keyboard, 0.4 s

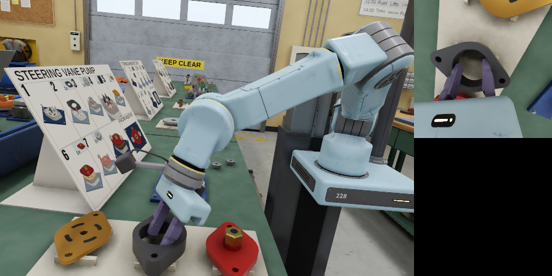R -58 274 389, -36 91 -22, -50 1 86, 38. Camera 312, 3 28 96, 100 -9 0

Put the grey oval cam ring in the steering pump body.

> d2 r41 w30 z34
